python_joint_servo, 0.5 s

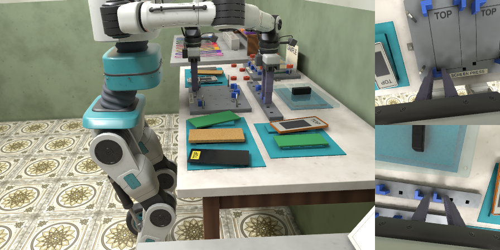R joints 92 18 -104 78 -85 77 58, 519 -76 32, 0 0 -100, 1 -100 0, 38. L joints 111 26 -123 138 -94 60 108, 262 109 31, 0 0 -100, 1 -100 0, 23. Torso joints 346. Base. Camera 247 -1225 437, -2 92 -40, 100 0 -5
right.servo_j([1.612, 0.307, -1.821, 1.355, -1.483, 1.349, 1.019])
right.gripper.move(0.038)
left.servo_j([1.940, 0.452, -2.153, 2.404, -1.641, 1.053, 1.886])
left.gripper.move(0.023)
torso.move(0.346)
base.move(0.000, 0.000, 0.000)

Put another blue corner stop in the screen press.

right.servo_j([1.609, 0.306, -1.823, 1.354, -1.485, 1.346, 1.019])
right.gripper.move(0.019)
left.servo_j([1.937, 0.451, -2.156, 2.403, -1.647, 1.051, 1.888])
left.gripper.move(0.038)
